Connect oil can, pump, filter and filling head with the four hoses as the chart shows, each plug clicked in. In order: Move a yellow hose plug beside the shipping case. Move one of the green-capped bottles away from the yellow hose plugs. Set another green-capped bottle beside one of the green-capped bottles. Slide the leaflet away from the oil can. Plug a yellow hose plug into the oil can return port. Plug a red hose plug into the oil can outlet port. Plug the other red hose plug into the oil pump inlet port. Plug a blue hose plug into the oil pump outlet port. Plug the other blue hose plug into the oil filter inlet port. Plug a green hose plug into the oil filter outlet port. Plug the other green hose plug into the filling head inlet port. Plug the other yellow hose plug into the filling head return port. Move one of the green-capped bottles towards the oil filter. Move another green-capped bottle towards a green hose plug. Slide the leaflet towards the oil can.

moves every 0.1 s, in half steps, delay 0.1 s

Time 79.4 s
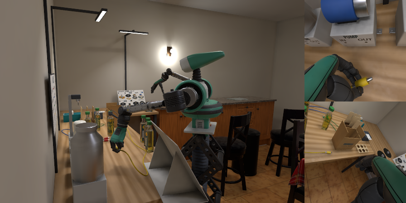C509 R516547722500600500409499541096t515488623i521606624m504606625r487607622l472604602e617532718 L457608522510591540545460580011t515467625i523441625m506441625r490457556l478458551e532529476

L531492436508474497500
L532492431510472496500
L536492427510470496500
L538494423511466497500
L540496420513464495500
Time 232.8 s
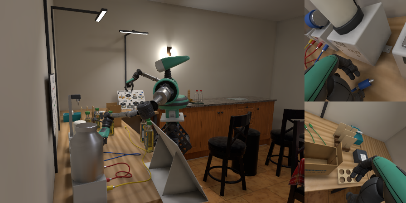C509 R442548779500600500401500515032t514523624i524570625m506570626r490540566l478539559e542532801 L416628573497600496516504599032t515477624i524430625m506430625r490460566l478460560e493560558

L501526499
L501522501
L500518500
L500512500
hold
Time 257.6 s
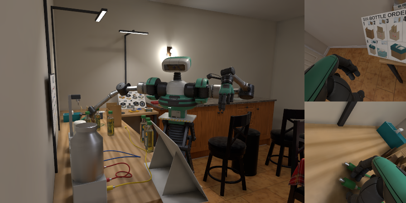C509 R344633701495600500420496560031t515524624i524570625m506570626r490540566l478539559e435540708 L600548523499600500536500593031t515476624i524430626m506430626r490460566l479461560e667532598

R499494499
hold
R500498497
R501500499
hold
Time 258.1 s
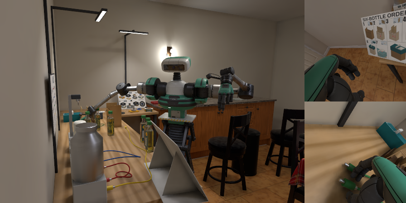C509 R344633701495600501420496560031t515524624i524570625m506570626r490540566l478539559e435540709 L599548523500600500536500593031t515476624i524430626m506430626r490460566l479461560e667533598

hold
Rt500502500i500498500m500497500
Rt500504500i500496500m500495500
Rt500504500i500496500m500494500
Rt500504500i500496500m500494500
Rt500504500i500496500m500494500
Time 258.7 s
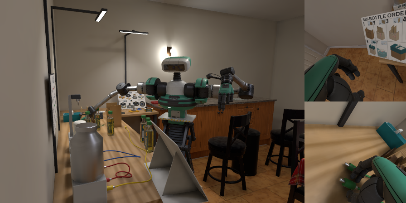C509 R344633701495600501420496560023t515528624i524566625m506565626r490540566l478539559e435540709 L599548523500600500536500593031t515476624i524430626m506430626r490460566l479461560e667532598

Ri500496500m500494500
Rt500503500i500495500m500494499
Rt500504500i500495500m500494499
Rt500499500i500495500m500499499
Rt500501500i500499500
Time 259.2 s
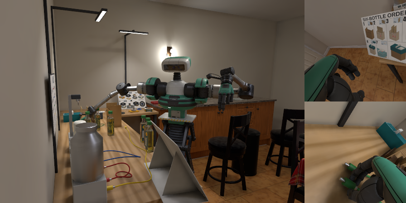C509 R344632701495600501420496560013t515531625i524560626m506558626r490540566l478539559e435540709 L599548523500600500536500593031t515476624i524430626m506430626r490460566l479461560e667532598

Rt500508498i499497499m500497499r500500499
Rt501517495i499495498m500493497r500500497l501500498
Rt502522493i498491497m500490496
R500494500t502520493r500500497l501500497
R500484500i498490496m499489495r500500497
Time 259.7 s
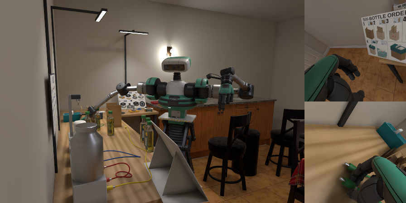C509 R344632701495600501420496560011t515533624i524560625m507557625r490540563l479539557e435539709 L599548523500600500536500593031t515476624i524430626m506430626r490460566l479461560e667532598

R500468500l501500498
R501456501r500500497l500500498
R500448500
R500444500r500501497l500500498
R500442500
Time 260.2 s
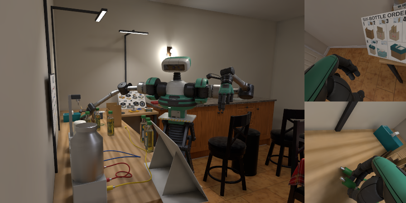C509 R344623701495600501420495560010t515533624i523559625m506557625r490540560l479540554e438538715 L600548523500600500536500593031t515476624i524430626m506430626r490460566l479461560e667532598

R500444500r500501498l500501498
R500464500
hold
Rr500501499l500501499
hold
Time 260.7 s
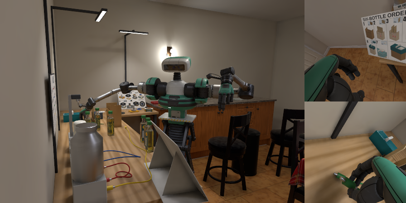C509 R344614701495600501420496560010t515533624i523559625m506557625r490541558l478541552e440537718 L600548523500600500536500593031t515476624i524430626m506430626r490460566l479461560e667532598

hold
Rr499501499l500501499
R501498499
hold
R500500497
hold
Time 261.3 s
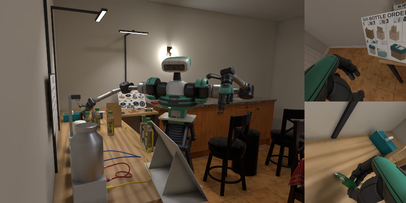C509 R344614700495600501420496560010t515533624i523559625m506557625r490542556l478542551e440537718 L599548523500600500536500593031t515476624i524430626m506430626r490460566l479461560e667532598

hold
hold
R495490476499492499500
R490482452500482497500
R487478435500476497500
R487480435501476499500
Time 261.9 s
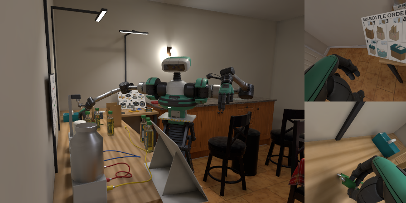C509 R343612694496600500416497553010t515533624i523559625m506557625r490542556l478542551e439537716 L600548523500600500536500593031t515476624i524430626m506430626r490460566l479461560e667532598

R487480435500476497500
R487480438500476497500
R489480437500476497500
R491480434501476499500
R495480429499476499500
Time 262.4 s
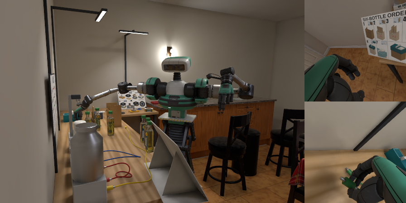C509 R340607678499600500406499534010t515533624i523560625m506557625r490542556l478542551e436537710 L599548523500600500536500593031t515476624i524430626m506430626r490460566l479461560e667532598

R502484425499476499500
R511486425499478499500
R519490422501480499500
R529492420500482500500
R536496418500484500500
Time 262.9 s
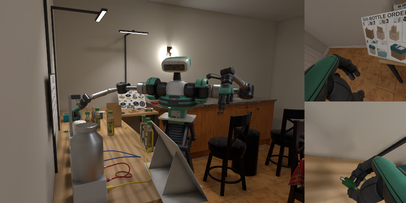C509 R342603659500600500401500516010t515533624i523560625m506557625r490542556l478542551e434537706 L599548523500600500536500593031t515476624i524430626m506430626r490460566l479461560e667532598

R543500423500488500500
R551500427500490500500
R559502432499492499500
R566504439
R574504449
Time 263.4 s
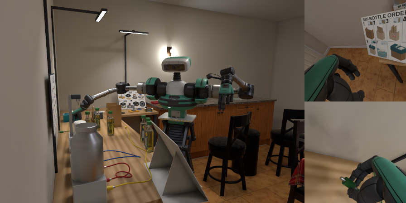C509 R354604640500600500400500506010t515533624i523560625m506557625r490542556l478542551e433537704 L599548523500600500536500593031t515476624i524430626m506430626r490460566l479461560e667532598

R580506457501502499500
R583508465501506499500
R584508467500508500500
R586506468499508499500
R586508468500508497500
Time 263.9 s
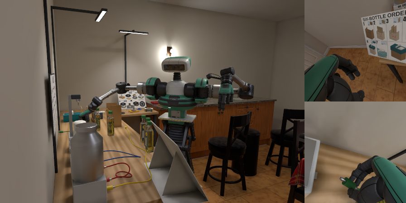C509 R375605630499600500401499510010t515533624i523559625m506557625r490542556l478542551e433536705 L599548523500600500536500593031t515476624i524430626m506430626r490460566l479461560e667532598

R584508470501508499500
R586508468501508499500
R584506467500508497500
R583506465500510497500
R581506458500510500500
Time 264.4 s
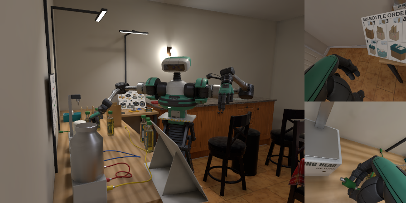C509 R396607622500600499401500517010t515533624i523559625m506557625r490542556l478542551e432537700 L599548523500600500536500593031t515476624i524430626m506430626r490460566l479461560e667532598

R579504454500510500500e484504444
R575502450501510499500e486500434
R572498447501510499500
R572502444501512499500
R571500443500512500500
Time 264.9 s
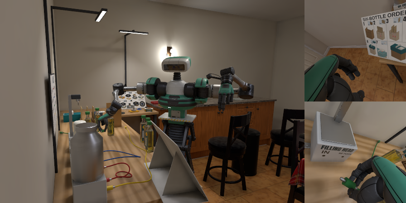C509 R416608610500600500403500526010t515533624i523559625m506557625r490542556l478542551e429538684 L600548523500600500536500593031t515476624i524430626m506430626r490460566l479461560e667533598

R569500442500512500500t503520493r500501500
R569500442500510500500
R569500442501510499500e511502413
R569500442500512497500
R569498442499512499500
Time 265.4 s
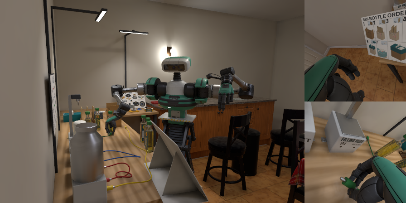C509 R433608595500600500406500535010t515533624i523559625m506557625r490543556l478542551e430540662 L599548523500600500536500593031t515476624i524430626m506430626r490460566l479461560e667532598

R569500442500510500500
R569500442500510500500e533494413
R565498446500510500500e535480420
R542496465e526484447
hold
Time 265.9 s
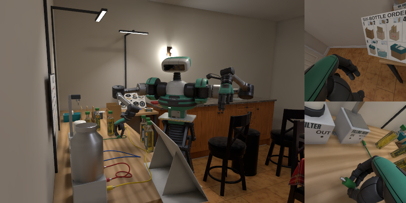C509 R451608581500600500410500544010t515533624i523559625m506557625r490543556l478542551e438539642 L599548523500600500536500593031t515476624i524430626m506430626r490460566l479461560e667533598

hold
R499500501499500499500
hold
R500500500
R497500497498506493500
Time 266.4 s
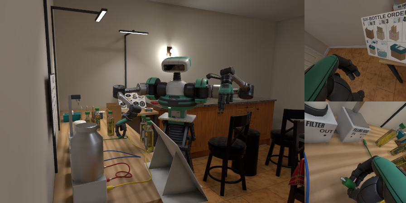C509 R451608580500600500410500544010t515533624i523559625m506557625r490543556l478542551e438539642 L599548523500600500536500593031t515476624i524430626m506430626r490460566l479461560e667533598

R488504492494514483500
R483504492490522476500
R481502493488524472500
R487498496487524473500
R490496496487524473500
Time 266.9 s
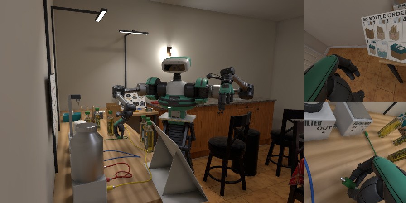C509 R449609578517598492419518556010t515533624i523559625m506557625r490543556l478542551e435540647 L599548523500600500536500593031t515476624i524430626m506430626r490460566l479461560e667533598

R493494499484524474500
R494492503484524474500
R494494503482524475500
R493498502481524476500
R490508499481524476500
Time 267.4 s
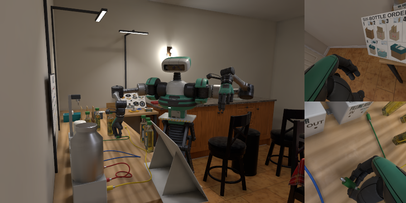C509 R448607577535589470442545567010t515533624i523559625m506557625r490543556l478542551e432541657 L599548523500600500536500593031t515476624i524430626m506430626r490460566l479461560e667533598

R489516495480524478500
R483528489478524479500
R477540484478522482500
R473548479480520484500
R473550477481516488500
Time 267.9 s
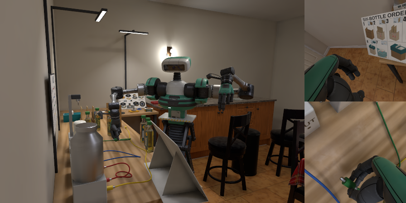C509 R444614574541576450463564567010t515533624i523559625m506557625r490543556l478542551e430545664 L600548523500600500536500593031t515476624i524430626m506430626r490460566l479461560e667533598

R478540482487510493500
R490520490494504497500
R497504497499502499500
hold
hold
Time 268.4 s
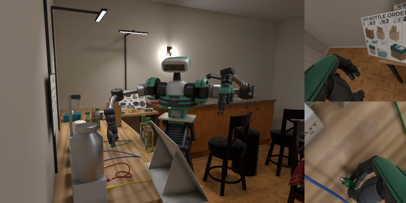C509 R441620570541570442471571564010t515533624i523559625m506557625r490543556l478542551e431547664 L600548523500600500536500593031t515476624i524430626m506430626r490460566l479461560e667533598

hold
hold
R477502498
R452506496500502497500
R438508496501502496500
R438508496503502494500
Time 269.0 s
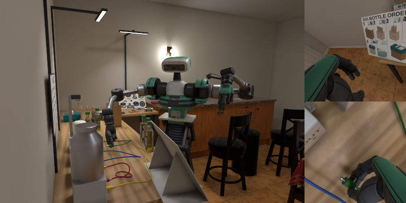C509 R435621570542570441472571565010t515533624i523559625m506557625r490543556l478542551e431548663 L600548523500600500536500593031t515476624i524430626m506430626r490460566l479461560e667533598

R439508494
R439508494501502496500
R443506496503502497500
R446504496503502497500
R459502491
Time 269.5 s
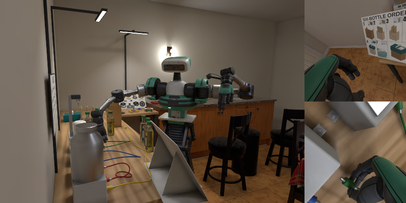C509 R420623568544569443476571567010t515533624i523559625m506557625r490543556l478542551e433550656 L599548523500600500536500593031t515476624i524430626m506430626r490460566l479461560e667533598

R469502489
R480500492
R486498495
R487498493
R487498493500502500500
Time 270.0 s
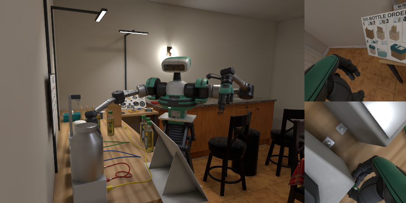C509 R413623567545569443476571567010t515533624i523559625m506557625r490543556l478542551e435551651 L599548523500600500536500593031t515476624i524430626m506430626r490460566l479461560e667533598

hold
hold
hold
hold
R507498504
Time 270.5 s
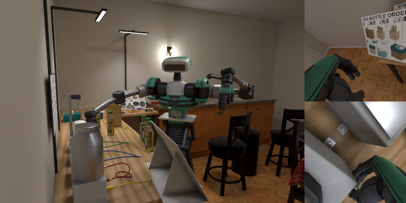C509 R413623566545569443477570567010t515533624i523560625m506557625r490543556l478542551e436551650 L600548523499600500536500593031t515476624i524430626m506430626r490460566l479461560e667533598

R526496514
R542498520
R543500522
R530498515
R514498505500498500500
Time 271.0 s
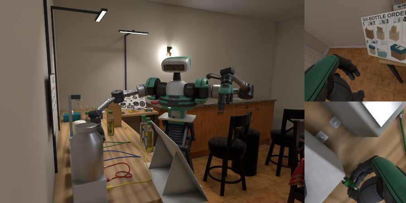C509 R420623569544569442477571567010t516533624i523560625m506556625r490543556l478542551e432550659 L599548523500600500536500593031t515476624i524430626m506430626r490460566l479461560e667533598

hold
hold
hold
R481502493500498500500
R466504487
